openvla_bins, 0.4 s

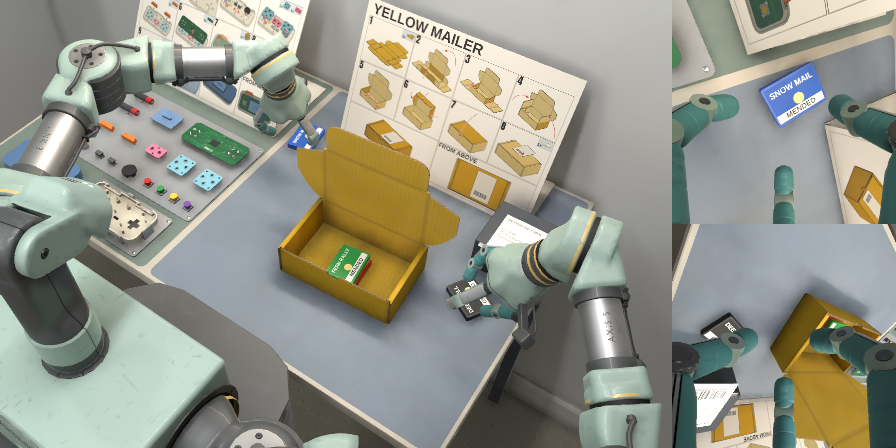R 201 106 1030, -42 34 84, -74 -66 -10, 47, tips 0 -32 147, 27 16 147, -27 16 147. L -80 -196 1363, 12 31 94, 31 -92 26, 79, tips 0 47 147, 41 -24 147, -41 -24 147. Base. Camera 1015, 0 -63 -78

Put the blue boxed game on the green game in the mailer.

128 128 128 128 128 128 84 128 128 128 128 128 128 128 128 128 139 102 132 151 132 120 141 128 128 128 128 128 128 128 128 128 128 128 128
